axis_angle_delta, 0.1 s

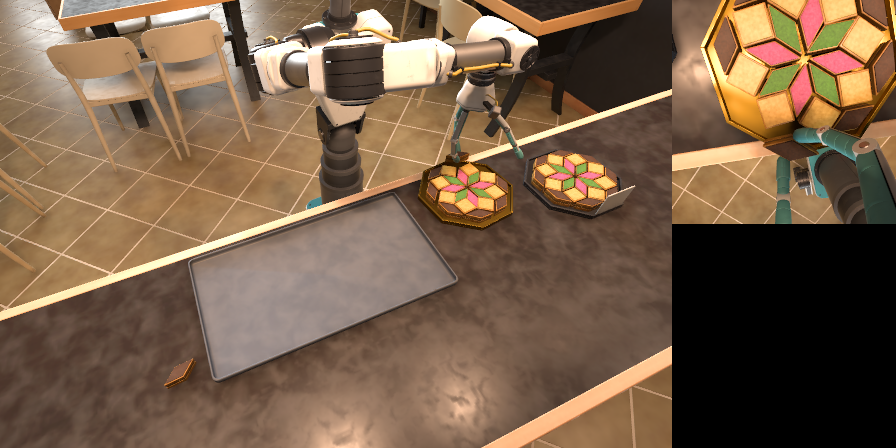R 375 172 49, 4 -3 -100, -68 -74 -1, 105, tips 0 -138 177, 16 9 202, -17 9 202. Base. Camera 950 -452 721, -59 26 -77, 44 90 -4

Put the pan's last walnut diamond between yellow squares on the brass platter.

position: -0.1 0.0 -1.5; rotation: -0.56 0.41 0.72 0.3; gripper: 10.1; thumb: 0.0 0.1 0.0; index: -0.3 -0.1 -0.1; middle: 0.3 0.0 -0.1
base: 0.0 0.0 0.0
